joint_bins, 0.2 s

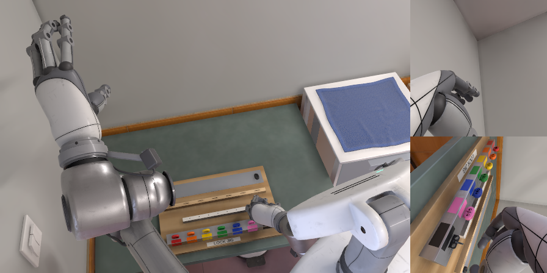R joints 15 45 -78 124 -40 -88 30, 442 -225 68, 50 -65 -57, 78 62 -2, 15, tips 16 28 122, 18 73 124, 7 47 80, -11 44 71. L joints 83 10 14 137 17 -101 37, 503 146 852, 77 -62 -17, -35 -19 -92, 104, tips 9 10 133, 25 -112 135, 6 -113 135, -11 -113 131. Torso joints 811. Base. Camera -7 313 1235, 52 -39 -76, -66 -75 -8

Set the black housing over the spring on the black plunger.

128 122 166 131 179 116 148 38 128 128 128 128 128 128 128 128 128 128 128 128 128 128 128 128 128 128 128 255 128 128 128 128 128 128 128 128 128 128 128 128 128 128 128 128
